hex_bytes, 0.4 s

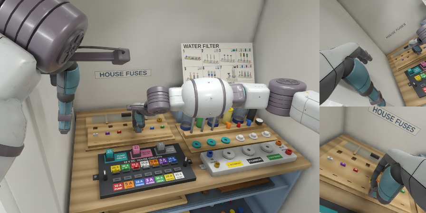R -65 582 762, -16 99 0, -26 -5 96, 0, tips 24 46 133, 28 66 136, 9 54 86. L -191 240 400, -19 96 18, 34 24 -91, 119, tips 22 14 152, 30 -130 154, 6 -130 154. Base. Camera 650, 4 52 85, 100 -7 0

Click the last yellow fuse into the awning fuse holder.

6733AF702808805830FFF80081B7ED8007E47F780180D7F8800800800800800800000800800800800800800800800800800800800
